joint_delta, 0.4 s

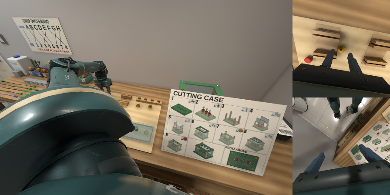R joints 131 39 -94 114 -52 97 -104, 329 -126 383, 0 0 -100, 0 100 0, 110. L joints 54 89 -82 44 -68 70 -14, 245 766 60, 1 0 -100, 57 -82 0, 43. Torso joints 481. Base. Head 53 38. Camera 81 68 541, 47 62 -62, 80 -61 0

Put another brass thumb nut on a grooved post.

R500500500500500500500500 L475469488458533478477500
